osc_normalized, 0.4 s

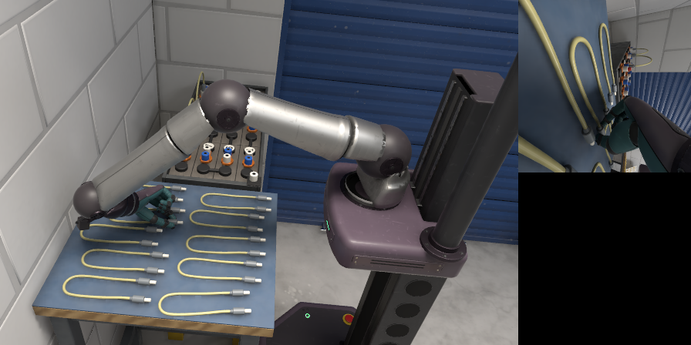R 526 -13 14, -71 -3 -71, 5 -100 0, 4, tips 15 34 125, 16 61 126, 6 44 74, -10 40 66, -21 39 60. Base. Camera 331 764 792, -1 -79 -61, -99 -5 9

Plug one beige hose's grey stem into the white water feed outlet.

[-0.003, -0.003, -0.001, 0.000, 0.000, 0.000, 1.00, 0.006, 0.035, -0.015, 0.004, -0.033, -0.014, 0.001, 0.000, -0.015, 0.000, 0.000, -0.019, 0.004, 0.005, -0.016, 0.000, 0.000, 0.000]
